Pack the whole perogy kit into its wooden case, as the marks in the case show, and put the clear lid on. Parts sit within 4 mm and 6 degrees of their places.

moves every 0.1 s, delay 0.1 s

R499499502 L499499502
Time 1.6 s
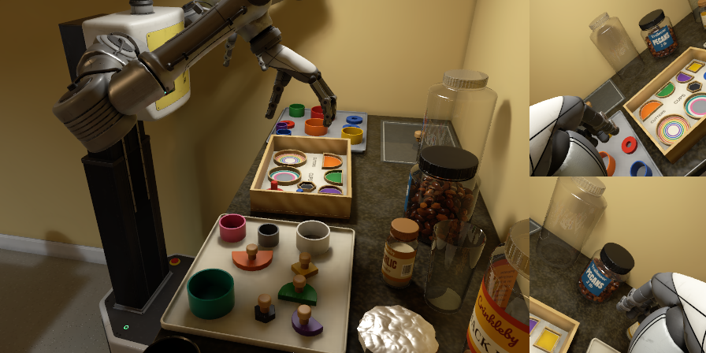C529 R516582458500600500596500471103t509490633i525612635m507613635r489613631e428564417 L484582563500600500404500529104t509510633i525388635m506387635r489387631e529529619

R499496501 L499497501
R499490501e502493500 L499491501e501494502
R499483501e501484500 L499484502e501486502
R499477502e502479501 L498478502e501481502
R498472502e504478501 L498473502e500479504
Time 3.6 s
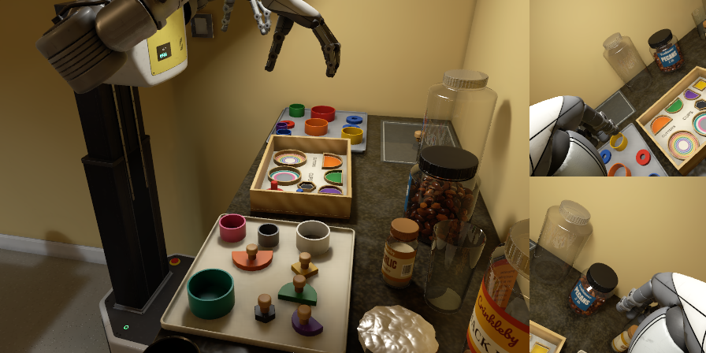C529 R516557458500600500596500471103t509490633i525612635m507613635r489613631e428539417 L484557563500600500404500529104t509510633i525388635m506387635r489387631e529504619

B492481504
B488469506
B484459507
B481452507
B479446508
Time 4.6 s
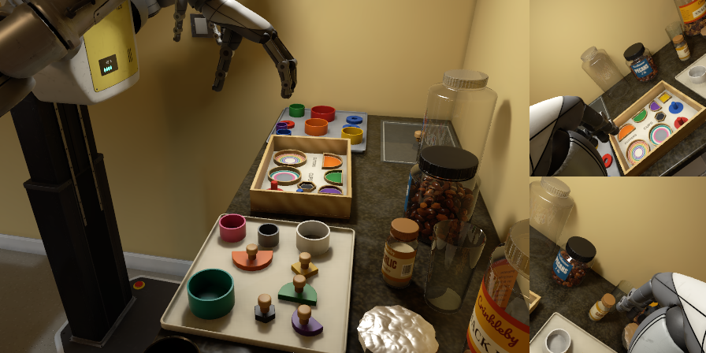C529 R492557425500600500597500476103t509490633i525612635m507613635r489613631e407539382 L455557528500600500403500524104t509510633i525388635m506387635r489387631e498504589

B486467505
B491477504
B496488502
hold
hold
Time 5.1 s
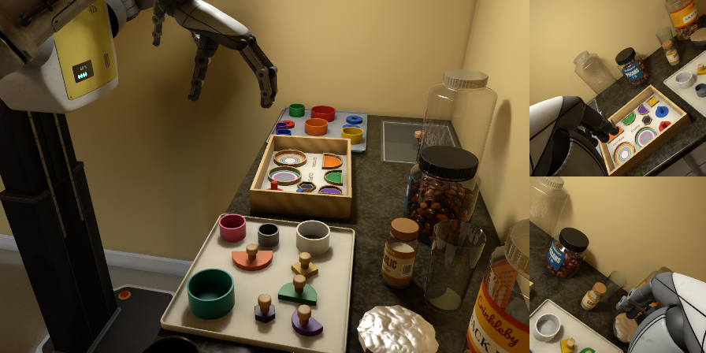C529 R486557415500600500597500477103t509490633i525612635m507613635r489613631e401539368 L446557518500600500403500522104t509510633i525388635m506387635r489387631e487504578

hold
hold
hold
hold
hold
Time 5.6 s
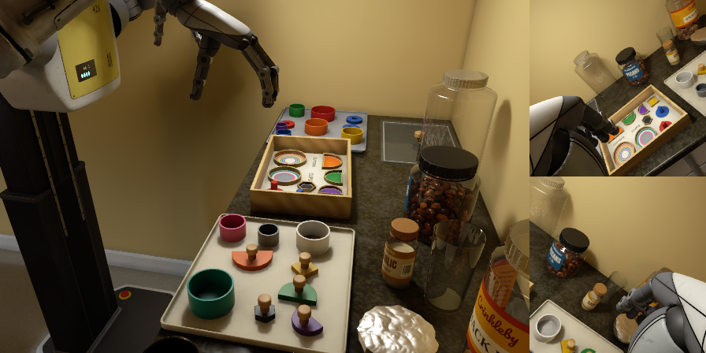C529 R486557415500600500597500477103t509490633i525612635m507613635r489613631e400539368 L446557518500600500403500523104t509510633i525388635m506387635r489387631e487504577

hold
hold
hold
hold
Rr499489501
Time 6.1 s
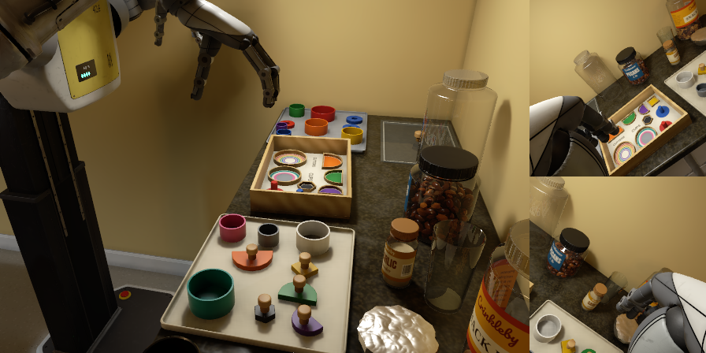C529 R486557416500600500597500477103t509490633i525612635m507613635r489613631e400539368 L447557518500600500403500522104t509510633i525388635m506387635r489387631e487504577

Rr499455493
Ri501500500r500437468
Rr501448444
Rr502477451
hold
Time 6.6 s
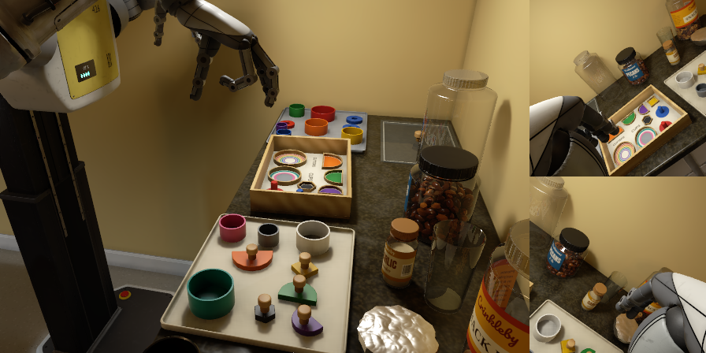C529 R486557415500600500597500477103t509490633i526612635m507613635r489544587e400539368 L447557518500600500403500522104t509510633i525388635m506387635r489387631e487504577

Rr500500492
Rr500500497
R499499502
R499501505502500500500
R498503510505500500500e499503500
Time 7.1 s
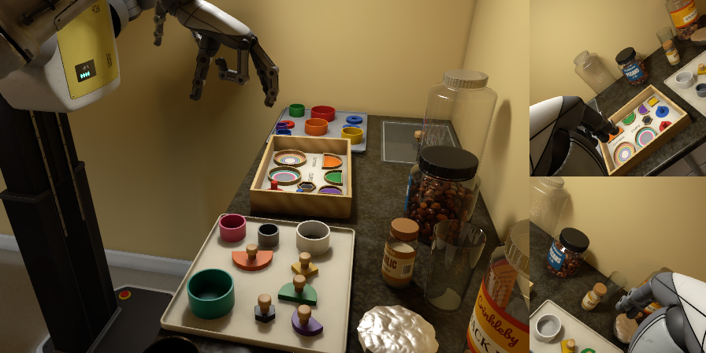C529 R486557416500600501597500477103t509490633i526612635m507613635r489543571e400539368 L447557518500600500403500522104t509510633i525388635m506387635r489387631e487504577

R497505516509500499500e498502499
R496507522513500499500e496505498
R495508527517500500500e495507498
R494508532522501501500e494509498
R492506536526503502500e491507497
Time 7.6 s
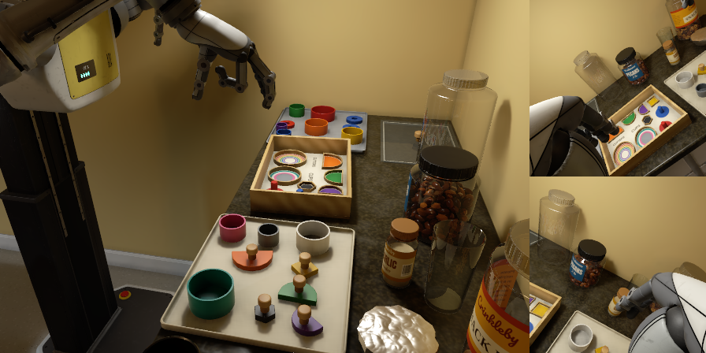C529 R485561427501597524597505478103t509490633i526612635m507613635r489543571e398541368 L446557518500600500403500522104t509510633i525388635m506387635r489387631e487504577

R490503540531505503500e489509497
R488499542535507505500e488511497
R488493542540509508500e485510496
R489487539544512512500e486511497
R492481531547516516500e484510497
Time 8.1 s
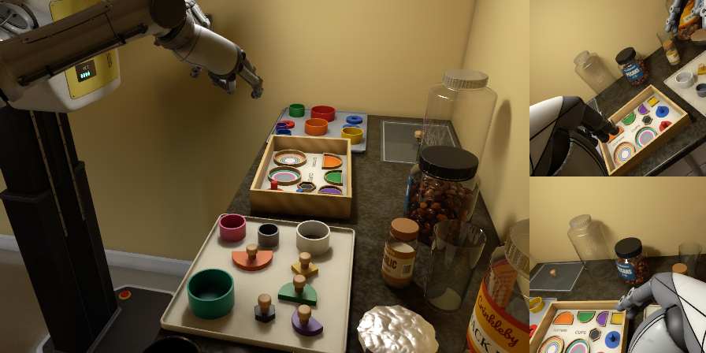C529 R479558453501556583591534476103t509490633i526612635m507613635r489543571e390545366 L447557518500600500403500522104t509510633i525388635m506387635r489387631e487504577

R497476522550519519500e481510496
R504474510553522522500e481510497
R512476495555525526500e480512497
R519483477557529530500e479510498
R525496460558533532500e480510499
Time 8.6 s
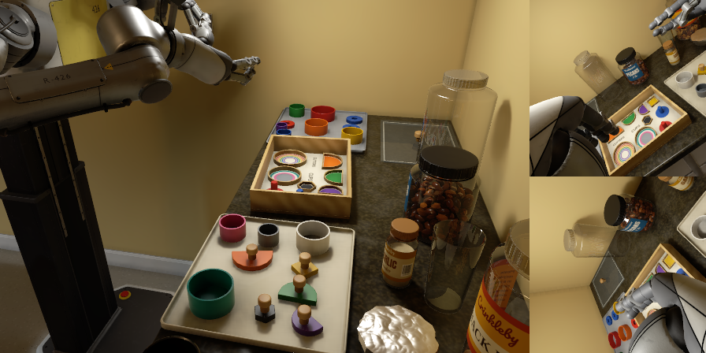C529 R484543456532477592563578497103t509490633i526612635m507613635r489543571e381548364 L447557518500600500403500522104t509510633i525388635m506387635r489387631e487504577

R527513445558536534500
R524533432558539536500
R519544428559541535500
R518529446560536526500
R522501474561528514500e523534506
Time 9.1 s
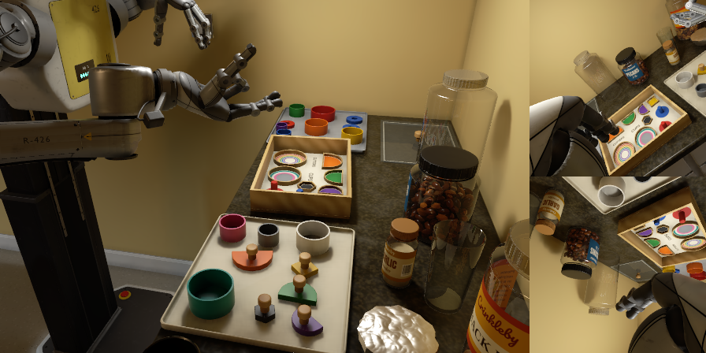C529 R499555419592461499531573560103t509490633i526612635m507613635r489543571e370551364 L446557518500600500403500522104t509510633i525388635m506387635r489387631e487504577

R525482496561520505500e537537510
R524477506561515502500e540537513
R520479511559512501500e541534516
R516481515558510501500e542531519
R514482518558508501500e543528522
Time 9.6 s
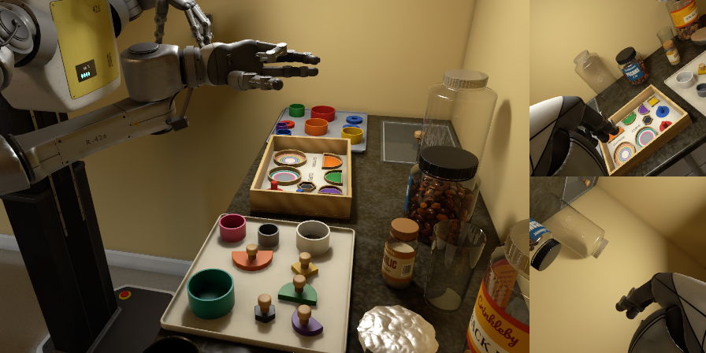C529 R511550415585506448553485584103t509490633i526612635m507613635r489543571e387569369 L447557518500600500403500522104t509510633i525388635m506387635r489387631e487504577

R513484521556507500500e542525524
R512492522554506503500e538522524
R510519517551508511500e529518521
R503554506545512523500e514514513
R491571492536515529500e501512507
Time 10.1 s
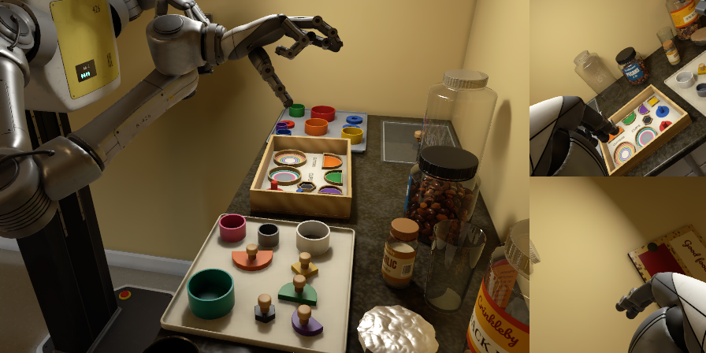C529 R518555425573562469568431525103t509490633i526612635m506613635r489543571e406581380 L447557518500600500403500522104t509510633i525388635m506387635r489387631e487504577

R480567483526517529500e495511504
R473555482518516527500e494510503
R471546485514514525500e495509503
R471538490511512522500e496508503
R473530494508510519500e497506502
